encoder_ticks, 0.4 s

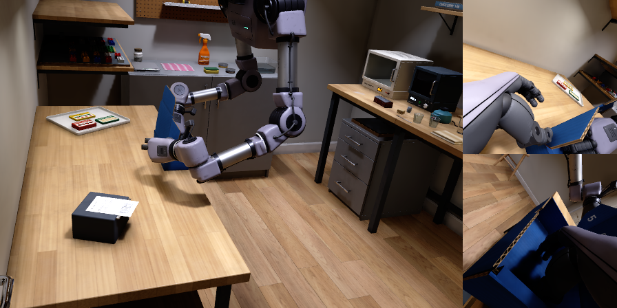R joints -21 -7 99 -142 67 69, 300 -28 839, 33 4 -94, -1 100 4, 57, tips 15 10 124, 24 82 125, 5 82 126, -11 40 65, -27 38 59. L joints -8 18 77 -84 67 156, 373 140 935, -27 -89 -36, -96 26 7, 49, tips 14 -17 124, 24 -81 125, 5 -81 126, -11 -40 66, -27 -38 59. Torso joints 661. Base. Camera 652 1407 1485, -36 -84 -40, -93 34 11
1807,1972,3180,429,2812,2830,57,15,10,124,24,82,125,5,82,126,-11,40,65,-27,38,59,1957,2253,2927,1092,2807,3820,49,14,-17,124,24,-81,125,5,-81,126,-11,-40,66,-27,-38,59,661,0,0,2048

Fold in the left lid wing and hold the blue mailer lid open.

1813,1978,3149,442,2799,2809,55,15,13,124,24,82,126,5,82,126,-11,40,65,-27,38,59,1901,2215,3014,1044,2786,3856,52,16,-14,125,24,-80,126,5,-79,125,-12,-40,66,-27,-38,59,659,0,0,2048
